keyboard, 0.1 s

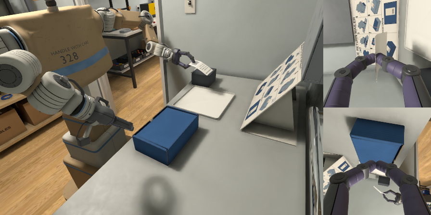R -132 350 443, 46 77 43, -81 17 56, 0, tips 0 -9 145, 0 4 146. L 133 359 966, 72 13 -68, -11 99 8, 0, tips 0 4 145, 0 -7 146. Base. Camera 525, -5 54 84, 100 8 0

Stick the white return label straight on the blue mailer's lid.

R> d4 f1 w1 j1 L> a5 s27
